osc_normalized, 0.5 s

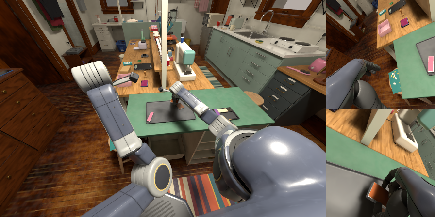R 623 -400 48, 0 0 -100, 77 -63 0, 19, tips 17 23 107, 18 70 107, 6 44 63, -10 42 56, -22 42 51. L 509 -12 272, 0 0 -100, -100 0 0, 96, tips 15 12 123, 21 -106 124, 4 -106 125, -13 -107 122, -28 -104 102. Camera 106 -39 616, 62 -32 -71, -45 -89 0

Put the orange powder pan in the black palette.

[-0.560, -0.625, 0.065, -0.001, -0.007, 0.218, 0.91, 0.000, 0.000, 0.000, 0.000, 0.000, 0.000, 0.000, 0.000, 0.000, 0.000, 0.000, 0.000, 0.000, 0.000, 0.000, 0.000, 0.000, 0.000, 0.000, 0.000, 0.000, -1.00, 0.000, 0.000, 0.000, 0.000, 0.000, 0.000, 0.000, 0.000, 0.000, 0.000, 0.000, 0.000, 0.000, 0.000, 0.000]
